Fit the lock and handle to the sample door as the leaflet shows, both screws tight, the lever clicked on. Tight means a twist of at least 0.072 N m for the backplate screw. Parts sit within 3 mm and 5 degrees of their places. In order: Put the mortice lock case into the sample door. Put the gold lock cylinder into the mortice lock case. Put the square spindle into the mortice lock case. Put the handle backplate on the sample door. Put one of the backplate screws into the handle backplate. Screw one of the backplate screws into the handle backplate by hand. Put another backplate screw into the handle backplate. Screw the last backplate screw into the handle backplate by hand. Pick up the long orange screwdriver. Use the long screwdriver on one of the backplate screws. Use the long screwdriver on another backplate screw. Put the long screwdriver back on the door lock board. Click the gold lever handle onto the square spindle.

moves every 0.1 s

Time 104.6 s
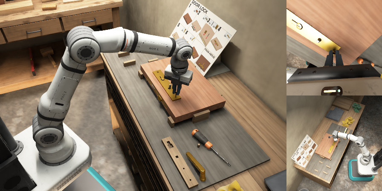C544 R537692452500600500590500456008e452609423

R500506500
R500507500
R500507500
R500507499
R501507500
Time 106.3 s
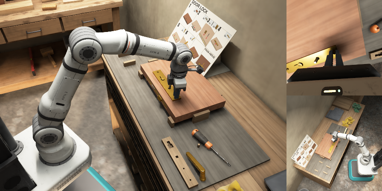C544 R537697452501600500500500400008e453610423

R500501500501560500500
R500501500500560501500
R500501500501560501500
R500501500501560501500
R500501500501559500500
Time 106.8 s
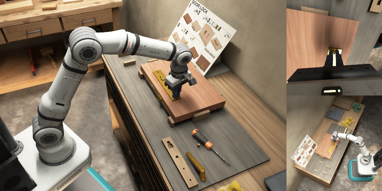C544 R537698452500600501414501449008e453610423

R500501500500559500500
R500501500500560500500
R500501499501560501500
R500501499501560501500
R500501499500559501500
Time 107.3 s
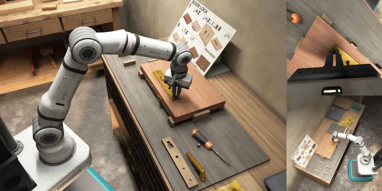C544 R537698452501600501412500548008e453610423

R500501500500556500500
R500501500500537500500
R500501500500516500514
R500501500500502500506
hold
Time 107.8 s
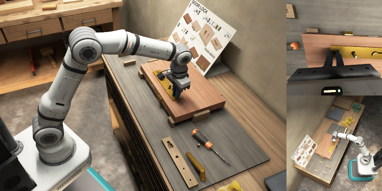C544 R537698452501600500449500586010e453610423

hold
hold
hold
R500499499500496500500
R500499499500477500500
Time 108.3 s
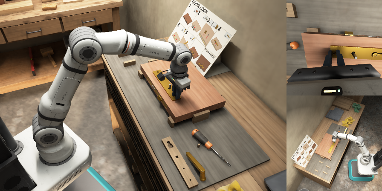C544 R537698452501600500447500585014e453610423

R500499500499456500500
R500500500499443500500
R500500501499440500500
R500500500500439500500
R500500500500439499500
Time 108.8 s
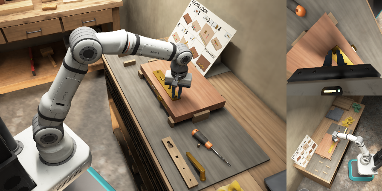C544 R537698452500600500401500511014e454610423

R500500500500440499500
R500500500500440500500
R500500500499440500500
R500500499499439500500
R499499500500439499500
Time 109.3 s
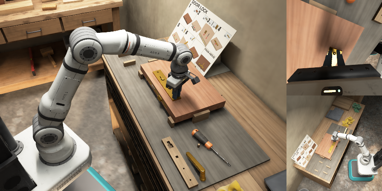C544 R537698452500600500441500419014e453610423

R499499500500440500500
R500500500500440500500
R500500500499440499500
R500500500499439499500
R500499500499439499500
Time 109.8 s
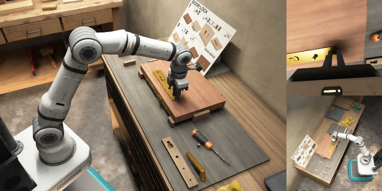C544 R537698452501600500540500409014e453610423

R500500500500440500500
R500500500500440500500
R500500499499440500500
R500500500499439499500
R500500500500439499500
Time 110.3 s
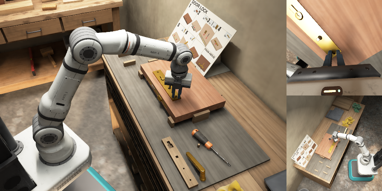C544 R537698452500600500598500479014e454610423

R500499500500440499500
R500499499499440500500
R500500500499440500500
R500500500500439500500
R500500500500440499500
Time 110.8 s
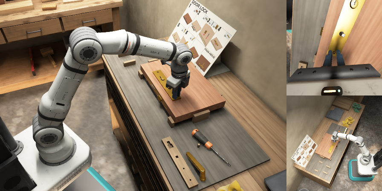C544 R537698452500600500559500581014e454610423

R500500500500440499500
R500500500500443499500
R500500500500462500500
hold
hold
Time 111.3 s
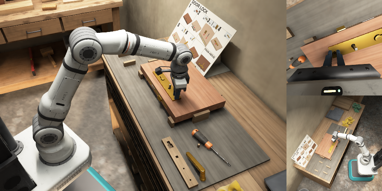C544 R537698452500600500488500599014e453610423

R500500500500500500486
hold
hold
hold
R500499500500504500500
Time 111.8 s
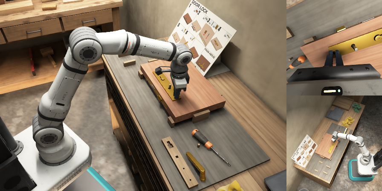C544 R537698452500600500488500599008e453610423

R500499500500524500500
R500499500500545500500
R500499500500557500500
R500499500500560500500
R500499500501561500500
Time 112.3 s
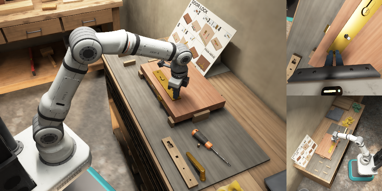C544 R537698452501600500556500583008e453610423

R500499500501560501500
R500499500501560501500
R500499500500560501500
R500499500500561500500
R500499500500561500500
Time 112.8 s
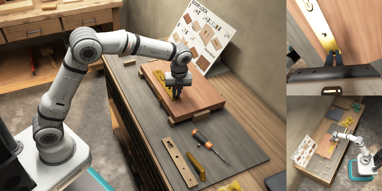C544 R537698452500600500600500493008e453610423

R500499500501560500500
R500499500501560501500
R500499500501560501500
R500499500500561501500
R500499500500561500500
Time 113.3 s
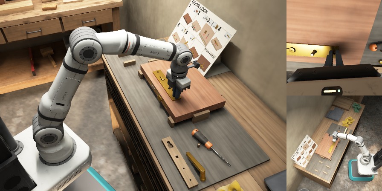C544 R537698452500600500544500410008e454610423

R500499500501561500500
R500499500501560500500
R500499500501560500500
R500499500500560501500
R500499500501560501500
